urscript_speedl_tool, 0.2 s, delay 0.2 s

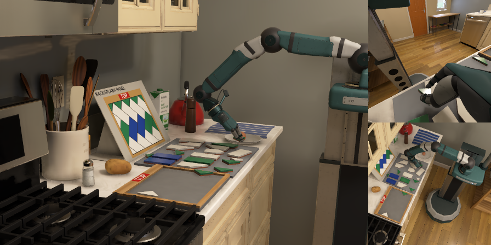R 243 471 2022, 52 75 40, 35 23 -91, 7, tips 15 30 124, 15 62 125, 7 44 67. Base. Camera 540, 1 20 98, 100 -3 0

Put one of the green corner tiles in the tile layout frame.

speedl(in_tool([-0.059, 0.069, -0.090, 0.08, 0.10, 1.21]), a=5)
rq_move(255)
set_thumb([0.000, 0.010, -0.005])
set_index([0.001, -0.005, -0.001])
set_middle([0.000, 0.000, 0.000])
set_base([0.000, 0.000, 0.00])
